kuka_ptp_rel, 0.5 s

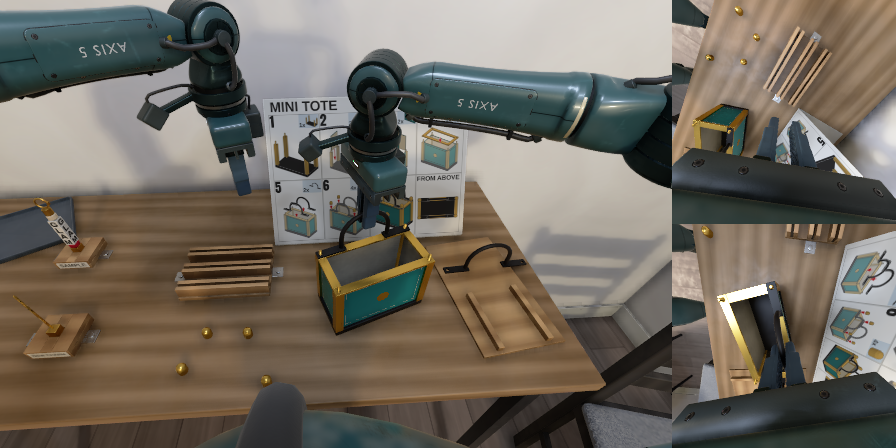R joints 94 32 -91 94 -86 90 -42, 479 -119 177, -1 0 -100, 97 24 -1, 7. L joints 106 16 -105 71 -72 86 -24, 541 70 223, 0 0 -100, 97 24 0, 17. Torso joints 390. Base. Head -9 43. Camera 111 -13 523, 72 -11 -69, -15 -99 0

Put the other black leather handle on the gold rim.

R: GRIP(20.7)
